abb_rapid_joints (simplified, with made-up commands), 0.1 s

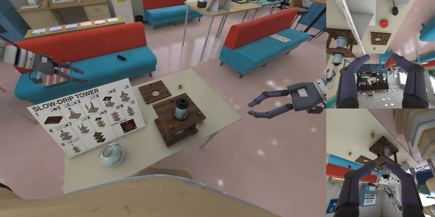R joints 129 76 -118 119 -60 27 -20, 358 -303 301, 18 55 -82, -95 32 0, 19, tips 0 -18 146, 0 18 147. L joints 114 72 -111 86 -52 31 -24, 486 400 307, 43 -54 -72, 78 63 0, 51, tips 0 34 146, 0 -34 146. Torso joints 495. Base. Head 4 54. Camera 94 5 635, 58 4 -81, 7 -100 0
T_ROB_R: MoveAbsJ [128.9,76.2,-118.2,119.1,-59.7,26.9,-19.5], v10, fine, tool0;
T_ROB_R: g_MoveTo 19.3;
T_ROB_R: Set_thumb [0.0,-18.1,145.9];
T_ROB_R: Set_index [0.0,17.8,146.7];
T_ROB_L: MoveAbsJ [114.2,71.7,-111.0,86.3,-51.8,30.6,-24.2], v10, fine, tool0;
T_ROB_L: g_MoveTo 50.8;
T_ROB_L: Set_thumb [0.0,33.9,145.8];
T_ROB_L: Set_index [0.0,-33.5,146.2];
Set_torso [495.0];
Set_base [0.0,0.0,0.0];
Set_head [4.0,54.0];

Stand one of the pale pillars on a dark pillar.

T_ROB_R: g_MoveTo 19.2;
T_ROB_R: Set_index [0.0,17.3,146.7];
T_ROB_L: MoveAbsJ [109.8,72.9,-113.3,75.3,-49.2,34.9,-31.5], v500, fine, tool0;
T_ROB_L: Set_thumb [0.0,34.0,145.8];
T_ROB_L: Set_index [0.0,-33.3,146.2];
Set_base [-0.1,0.2,0.0];
